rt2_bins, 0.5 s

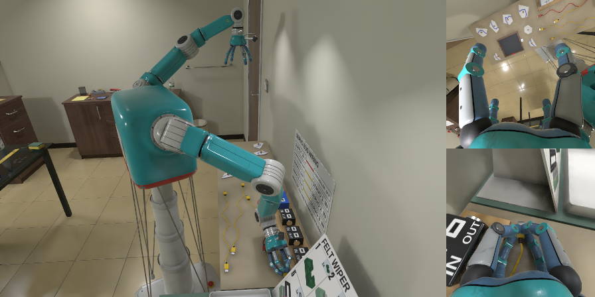R 303 -527 22, -13 -84 -53, -64 48 -60, 9, tips 0 -5 120, 5 0 119, 0 17 124, -17 0 123. L 530 217 651, 0 0 -100, 0 -100 0, 126, tips 0 73 123, 73 0 123, 0 -73 123, -73 0 123. Base. Camera -161 -1034 868, 38 81 -45, 90 -44 -4

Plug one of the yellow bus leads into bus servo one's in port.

0 130 130 147 132 120 121 255 128 131 125 124 128 125 128 124 122 132 128 122 128 128 128 128 128 128 0 128 128 128 128 128 128 128 128 128 128 128 128 128 128 128
